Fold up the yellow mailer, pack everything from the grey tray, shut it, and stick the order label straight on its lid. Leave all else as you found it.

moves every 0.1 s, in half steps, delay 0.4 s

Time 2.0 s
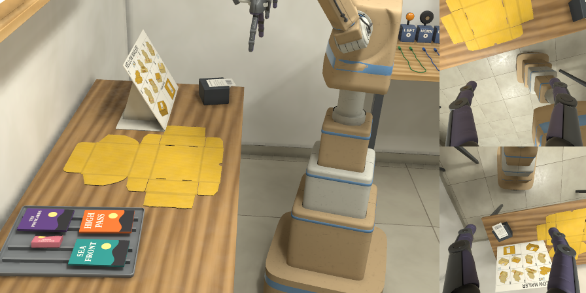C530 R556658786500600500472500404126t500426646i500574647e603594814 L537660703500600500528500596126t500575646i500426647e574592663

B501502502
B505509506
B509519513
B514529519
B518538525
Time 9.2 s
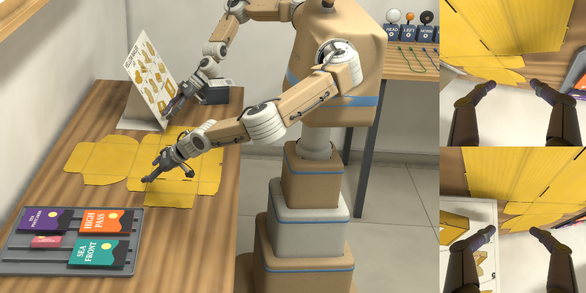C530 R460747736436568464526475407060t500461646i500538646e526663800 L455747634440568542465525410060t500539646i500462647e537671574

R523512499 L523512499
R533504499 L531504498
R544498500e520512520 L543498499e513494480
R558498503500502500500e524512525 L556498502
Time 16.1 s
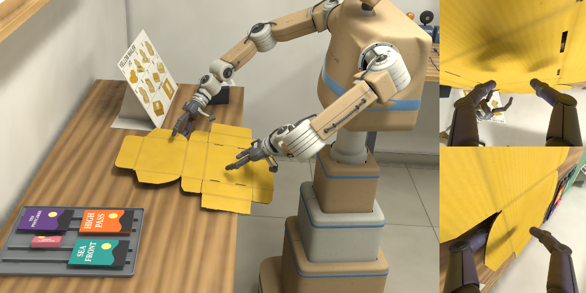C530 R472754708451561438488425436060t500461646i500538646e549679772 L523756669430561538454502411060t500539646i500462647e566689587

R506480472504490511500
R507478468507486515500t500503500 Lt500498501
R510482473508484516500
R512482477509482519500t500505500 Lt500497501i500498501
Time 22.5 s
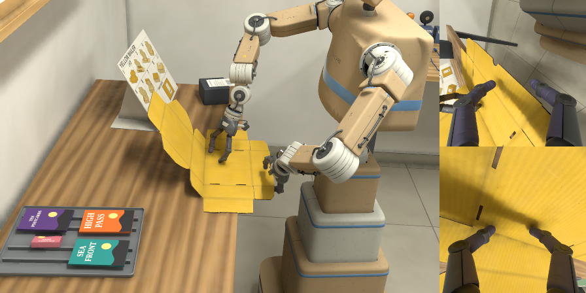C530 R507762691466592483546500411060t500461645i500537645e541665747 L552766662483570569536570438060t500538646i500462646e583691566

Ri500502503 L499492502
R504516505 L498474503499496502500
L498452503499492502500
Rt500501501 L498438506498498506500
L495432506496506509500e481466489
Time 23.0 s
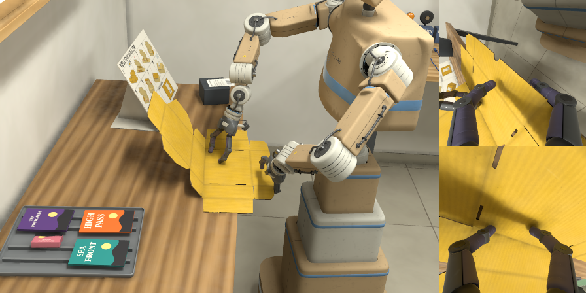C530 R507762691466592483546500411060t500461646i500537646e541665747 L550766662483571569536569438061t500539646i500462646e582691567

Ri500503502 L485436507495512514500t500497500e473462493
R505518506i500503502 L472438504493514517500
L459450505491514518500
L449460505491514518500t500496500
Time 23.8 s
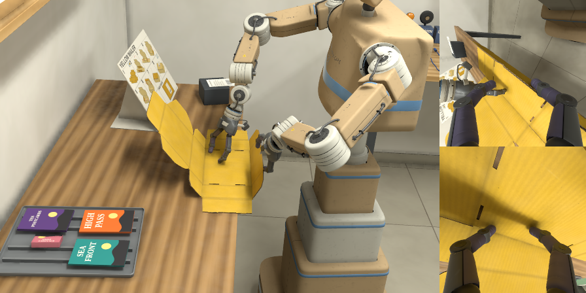C530 R507762691466592482545500411059t500462646i500538647e541665748 L543745663476571566521570432063t500541646i500462646e576681564

Ri500504502 L493502502494506511500
L536486502t500499500
L566486502t500501500
Ri500504501 L581496495500502503500t500503500e530506473
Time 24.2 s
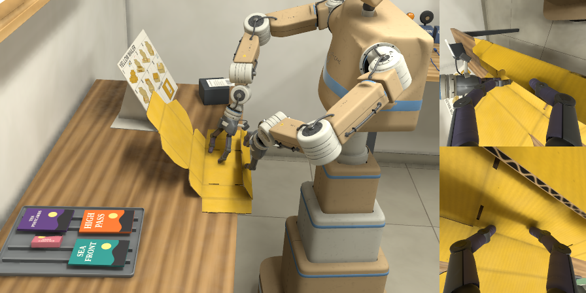C530 R507762691466592482545499411059t500462646i500537647e541665748 L531745663474571566505569428058t500537646i500462646e571679568

L583504472501506506500
L579506444503510510500t500503500
Rt500499500 L565502422507516520500
L548498408509522529500t500502500
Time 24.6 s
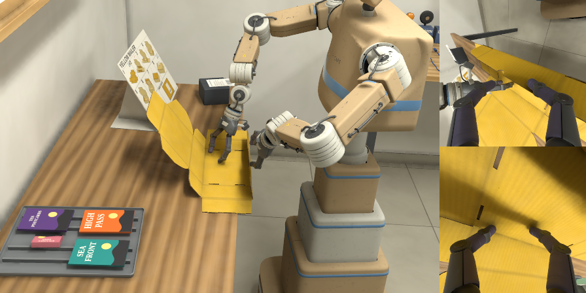C530 R507762692466592482545499411059t500462646i500538647e541665748 L540744663473571565502568426056t500534646i500462646e573680567

L522506399507518525500
L501516404505512514500
R505518506 L489518424502506507500
L486516445
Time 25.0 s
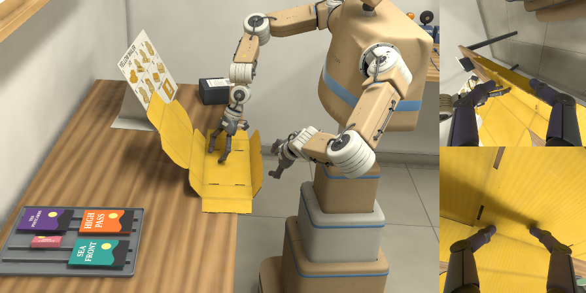C530 R507762692466592482545500411059t500462646i500538646e541665748 L555745650471566569488569429059t500538646i500462646e589679554

Ri500505502 L491508471
Rt500499501
hold
L500498503
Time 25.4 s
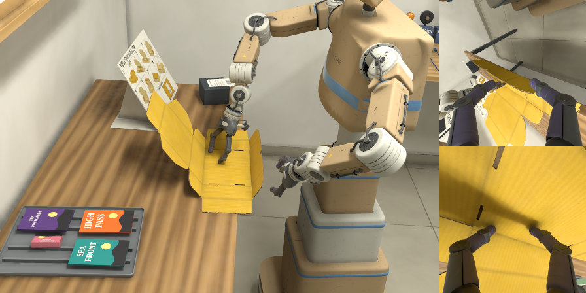C530 R507762691466592482545499411059t500462646i500538646e541665748 L555748631470561573476569432060t500538646i500462646e603672545

L500500507
L497512528
L490522547500502500500e465528521
R505518506 L470518545
L450504530
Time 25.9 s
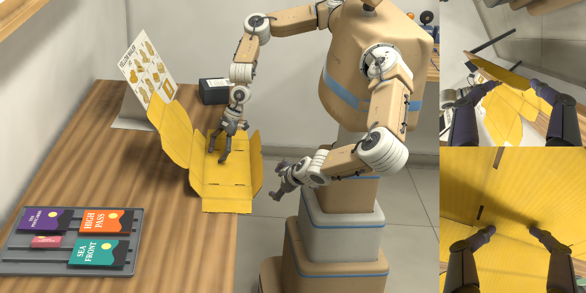C530 R507762691466592482545500411059t500462646i500538646e541665748 L554749629470561573476569432060t500538646i500462646e604671544

Ri500505502 L440492520
L440484518
L442478524
Ri500506502 L447476535
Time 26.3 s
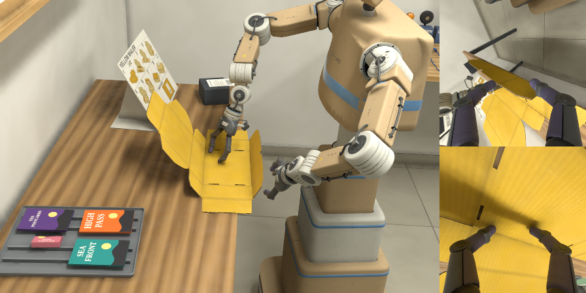C530 R507762692466592482545500411059t500462646i500538647e541665748 L549752637471561574475570433060t500538646i500462646e598676548

L459480549
Rt500498500 L473484560
L489490562
L496494552e471508526
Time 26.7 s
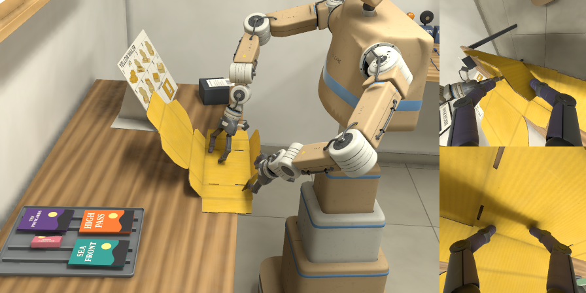C530 R507762692466592482545499411059t500462646i500538647e541665748 L536749641471561574475570433060t500539646i500462646e589677553

L485496514
Rt500498501 L464496468t500499500
L445494437
L434494421
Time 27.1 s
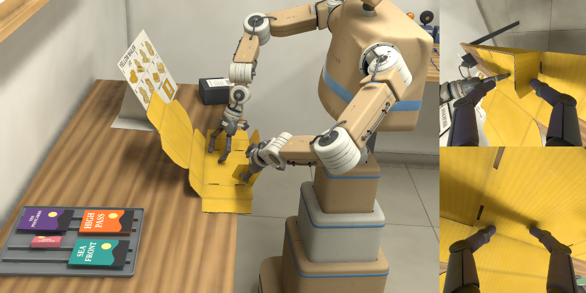C530 R507762692466592482545499411059t500462646i500538647e541665748 L531747653471561574475569432061t500539646i500462646e581680559

Ri500506501 L427496417
L422498417
L414504431
Rt500497501 L406510453497498500500
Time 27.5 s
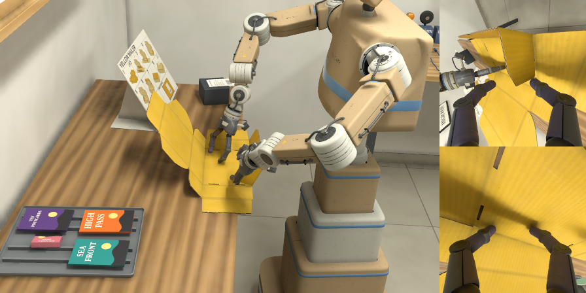C530 R507762692466592482545499411059t500462646i500538647e541665748 L522746645471561574475569433060t500539646i500462646e579678560

L402520485
L409528515496496502500
Ri500506502 L440526545
L482522561
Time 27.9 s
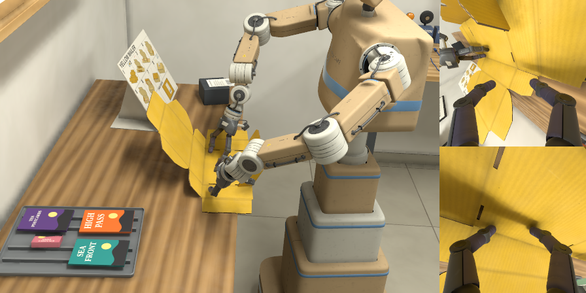C530 R507762692466592482545500411059t500462646i500538646e541665748 L504747629471561574475570433060t500538646i500462646e574675563

Rt500496501 L523510547498500499500
L551492522501502498500e525494446
L560478512e532486429
L559470518
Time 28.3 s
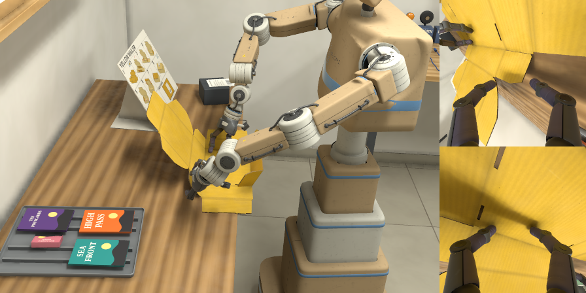C530 R507762692466592482545500411060t500462646i500538646e541665748 L488752633470561573475569432060t500538646i500462646e561678583

L552470531
L545474540
Rt500496500 L536478552
L523482559
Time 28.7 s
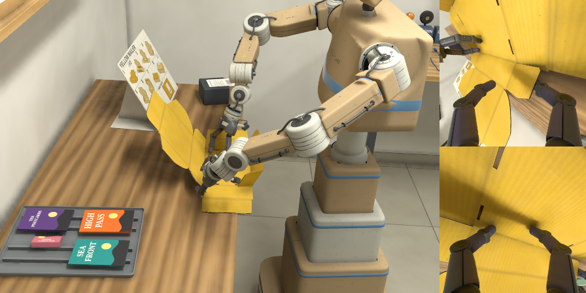C530 R507762691466592482545500411059t500462646i500538647e541665748 L498751639471561573475569432060t500539646i500462646e565677575

L512490564
L503496557
Ri500507502 L498498536
hold
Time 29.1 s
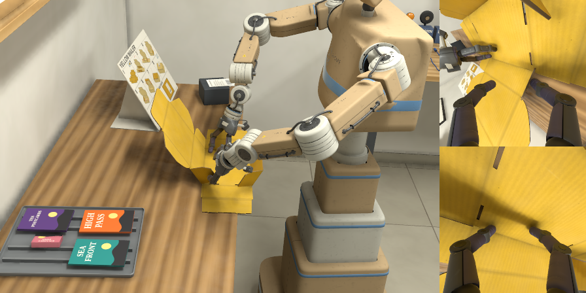C530 R507762691466592482545500411060t500461646i500538646e541665748 L506746647471561573475569432061t500539646i500462646e570676569

Rt500496501
L502496501
hold
Ri500508501 L503498500
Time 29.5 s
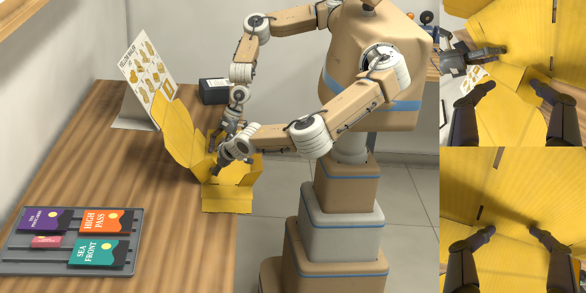C530 R507762691466592482545499411060t500461646i500538646e541665748 L507745657471561573475569432061t500539646i500462646e567678573

L517500477t500499500
R507518508 L532502449
L544502423
Rt500496501 L547502406e552480436
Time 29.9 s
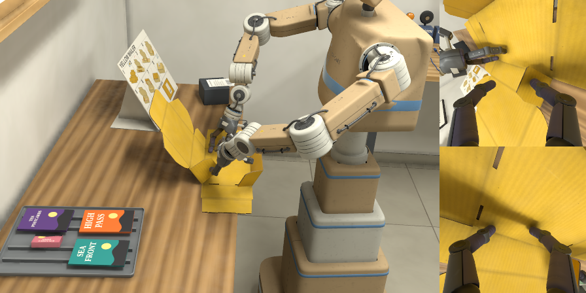C530 R507762691466592482545499411060t500461646i500537647e541665748 L507745657471561574475569432061t500539646i500462646e567678573

Ri500508502 L532498392499500502500e550472442
L516494387495498504500
L521508411479490515500
L536524442463480527500
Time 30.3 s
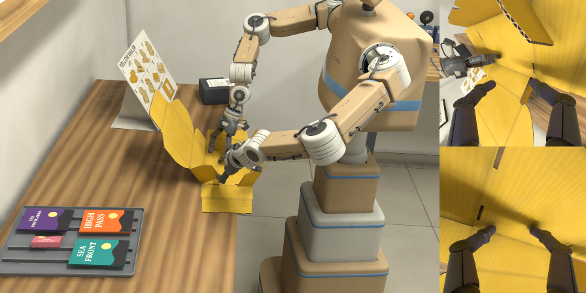C530 R507762692466592482545500411060t500462646i500538646e541665748 L514746644471561573475569432060t500538646i500462646e573677565

L544530460454474536500
Rt500495501 L545532469454472536500
L553532479455472534500
L561530488458472533500
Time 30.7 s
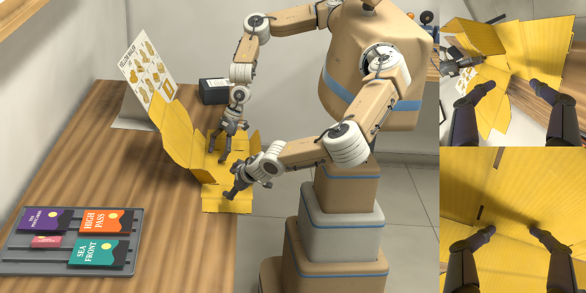C530 R507762692466592482545500411060t500462646i500538646e541665748 L519748622462566565474560424060t500538646i500462646e585671553

L572526501464472528500t500501500e547598534
L580526512469472522500e564628562
L581532515474472515500e579640591
L557554514480478510500e562610588
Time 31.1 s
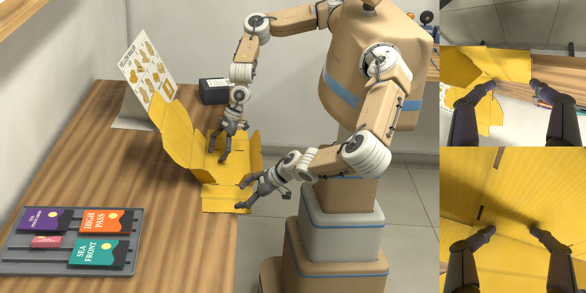C530 R507762692466592482545500411060t500462646i500538646e541665748 L528754615435569532480525405060t500538646i500462646e596676549

L520574517e525568571
L483564523496494505500e493538550
L467542525
L457518525
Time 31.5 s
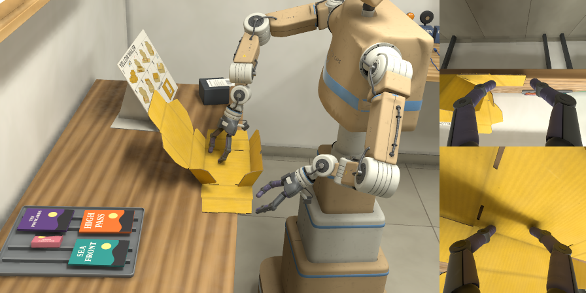C530 R507762692466592482545500411060t500462646i500538647e541665748 L545763616422563504496502400061t500539646i500462646e612703563

L455500521
L464472515
L484446508
L493434510501504498500
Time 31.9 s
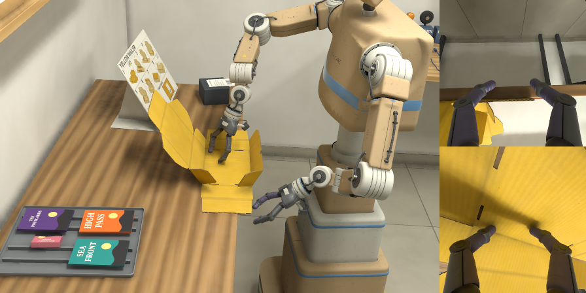C530 R507762692466592482545500411060t500462646i500538647e541665748 L540773620421561501499500400061t500539646i500462646e610708571

Rt500494501 L492434514504510498500
L487442518509520494500
Ri500509502 L486450519512530491500
L487462520514534488500
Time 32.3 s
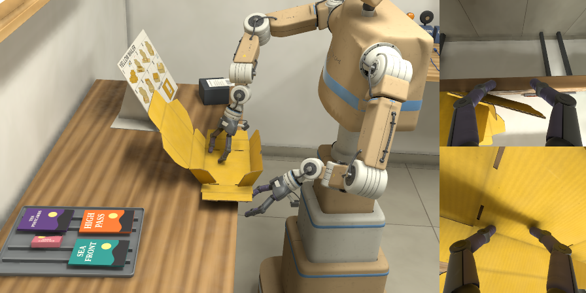C530 R507762691466592482545500411060t500462646i500538647e541665748 L534767623421562501498500400060t500539646i500462646e606708572

R507518508 L489470522512536487500
L491478526512536484500i500497501
L494484528513536482500
Rt500495500 L492488534514534481500i500496500
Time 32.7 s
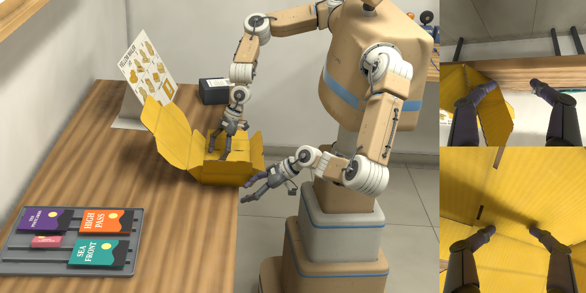C530 R507762691466592482545500411060t500461646i500538647e541665748 L531756626426565517482505402059t500539646i500464646e603700562

Ri500510501 L492490541514532478500e449468505
L494496545514530478500i500495500
L495500541511526481500i500495500
L499500529507516488500i500494500
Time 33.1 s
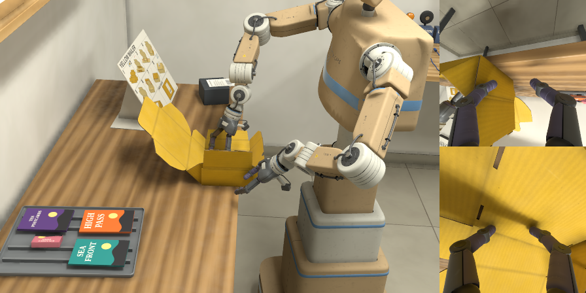C530 R507762691466592482545499411060t500461646i500538647e541665748 L529753633442569542457518412058t500539646i500464647e595686555

hold
Rt500496501 L502496507501502498500i500491501
hold
Li500489501
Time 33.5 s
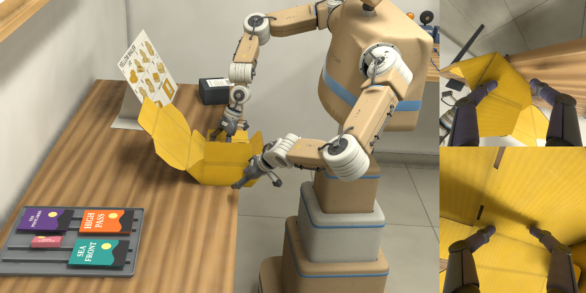C530 R507762692466592482545499411060t500461646i500538646e541665748 L528753640459572556445530422057t500539646i500466646e587683557

L502498504499498502500t500503500i500485501
Rt500497501 L505498486494488508500t500515500i500471499
L511498468491478516500t500520500i500462496
L517502457487468520500i500463494
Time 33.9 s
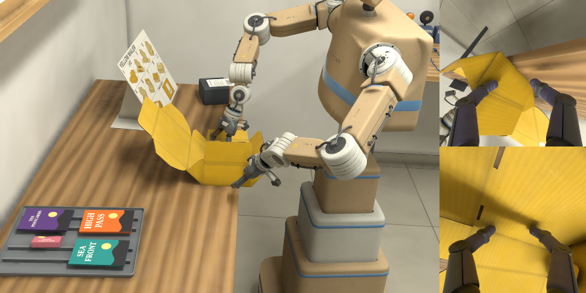C530 R507762692466592482545499411060t500461646i500538646e541665748 L528753641461572557445531423057t500539646i500466646e586683558

L518504456483462523500i500470494
L519508461482456524500i500480495
L522514467483452520500i500490497
L540502473487468500500i500498499
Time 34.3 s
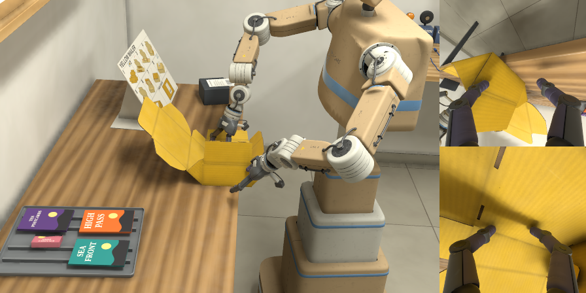C530 R507762692466592482545500411060t500462646i500539646e541665748 L528752636449571549451524416094t500555646i500444647e590683556

L557480483493492480500i500503500e498466476
L560464492497506470500i500505501e463420460
L557460500498510469500i500510502e436412475
L549462511494514471500i500512503e410424503
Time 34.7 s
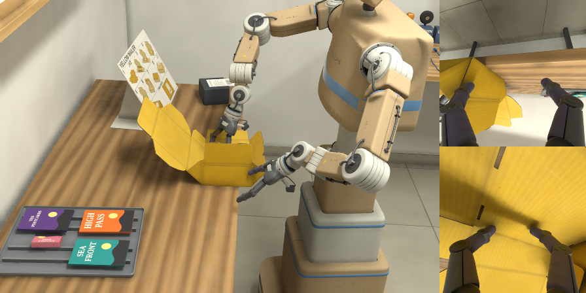C530 R507762692466592482545500411060t500462646i500539646e541665748 L532754627430567523477509403119t500559646i500424643e600692557

Ri500508502 L543462517491516471500i500511503e389426530
L536460522490516473500i500507502e380426551
L523452547483520475500i500504501e354416603
L511438580475526477500e332378660
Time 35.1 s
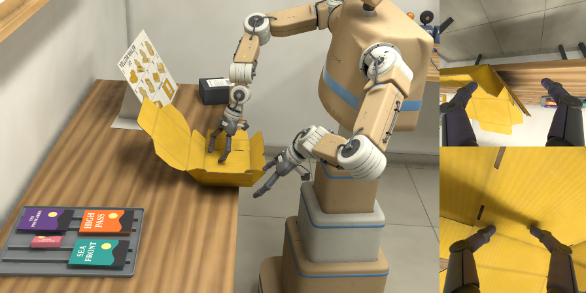C530 R507762692466592482545500411060t500462646i500539646e541665748 L544747627444579525474512404112t500560646i500431644e595681551

L497432598471532481500e367344680
L494440602475538484500e429370646
L489458596487548483500e475438578
L478474591500556483500
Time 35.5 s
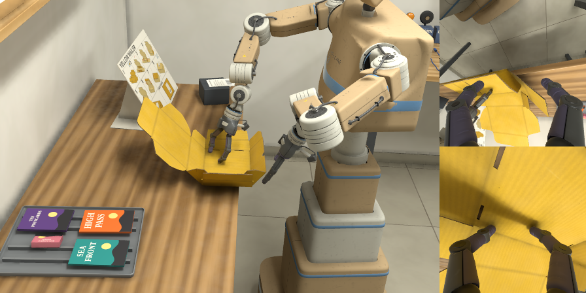C530 R507762692466592482545500411060t500461646i500538646e541665748 L551736638465590525459509409103t500559646i500440646e561658572

L469486582507560483500
L467492578512562484500
L466500579513560485500
L469512576514558488500
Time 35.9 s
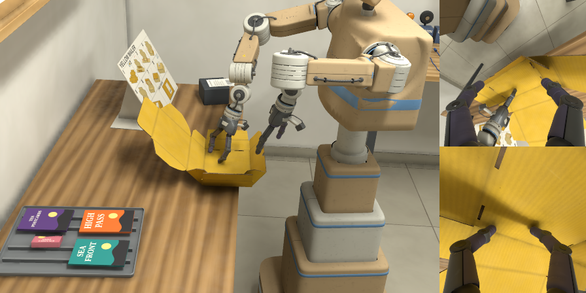C530 R507762692466592482545499411060t500462646i500539647e541665748 L549727657481596522436505424102t500559646i500440647e552642592

L477548558509544492500
Ri500507501 L486582532505524496500
L496598512503510500500
Rt500496500 L502596501
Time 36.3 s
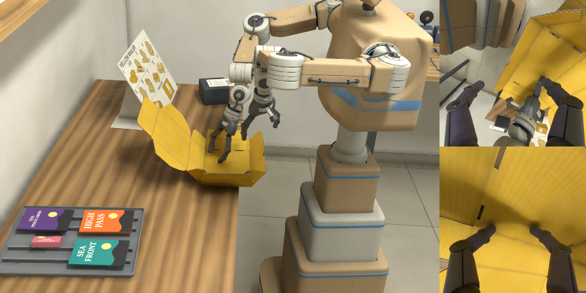C530 R507762692466592482545499411060t500462646i500539647e541665748 L542727674505594532410519460102t500559646i500440647e550644599

L502578497e505546514
L501558498
L494542498
R508514506 L488534499
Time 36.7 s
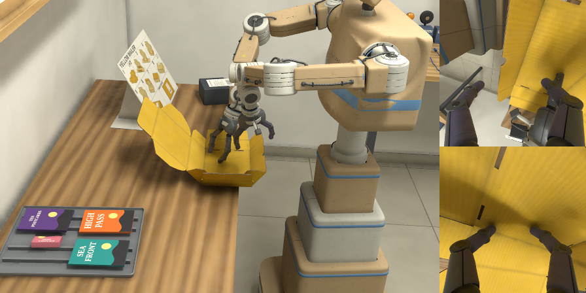C530 R507762692466592482545499411060t500462646i500539647e541665748 L540744680515593534406523477102t500559646i500440647e549654610

R507488508t500497501 L496528499
R508454509 L510524497500500500500
R504410505500500500500t500501500i500501500 L514514498
R507388510497500500500t500503500i500495499e491426528
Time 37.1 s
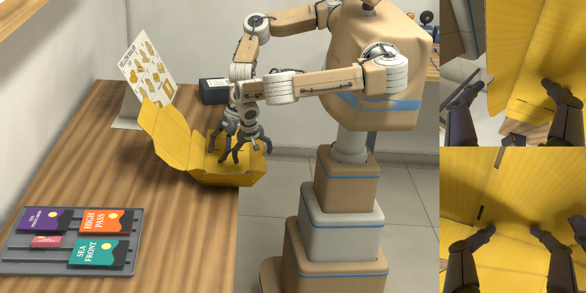C530 R507762692466592482546499411060t500461646i500539646e541665748 L538757680514593534405523477102t500559646i500440647e551664614

R521398538482506497500i500494499
R537420567464510491500i500495499
R552448591450512488500
R563472599442514487500 Lt500499501
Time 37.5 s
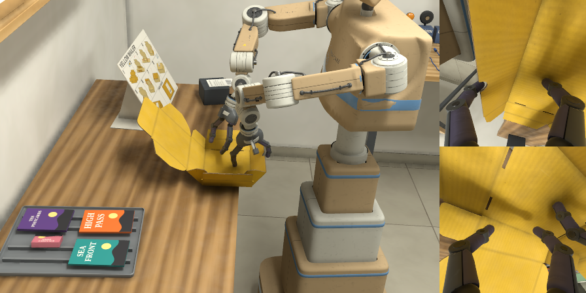C530 R508746694466592481546499411067t500460646i500543647e540654753 L538759681512593534405520477104t500561645i500440647e551665614

R569482606438518486500
R568486600438516486500 Lt500498502
R579502581447514491500
R593524556459510495500
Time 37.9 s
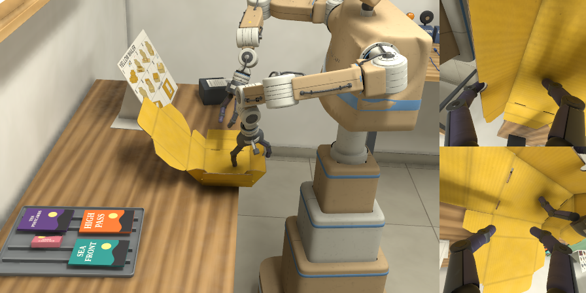C530 R519735710470584455536466413060t500461646i500538646e552654792 L538759681511593534405520477103t500560645i500440647e551665614

R598548523474506498500
R598562498e531530508
R582556486
R564544488
